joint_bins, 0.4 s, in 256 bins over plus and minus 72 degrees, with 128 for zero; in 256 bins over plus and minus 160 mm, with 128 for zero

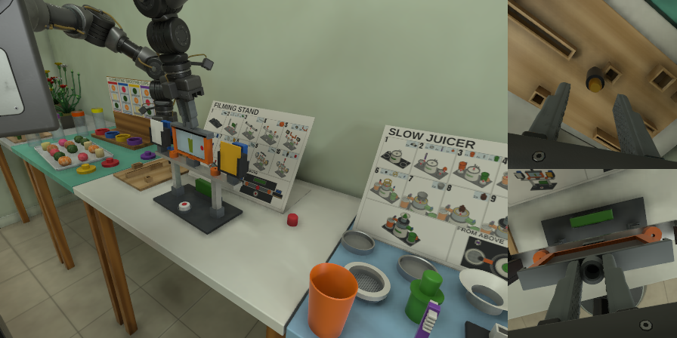R joints 108 -10 -107 106 -69 1 15, 431 56 273, 19 3 -98, 18 -98 0, 22. L joints 90 48 -124 92 -57 0 80, 503 410 102, 0 0 -100, 81 59 -1, 46. Torso joints 847. Base. Camera 109 -587 448, 60 69 -41, 76 -65 2

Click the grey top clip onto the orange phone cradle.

128 128 128 128 128 128 128 27 128 128 128 128 128 128 128 106 128 128 128 128
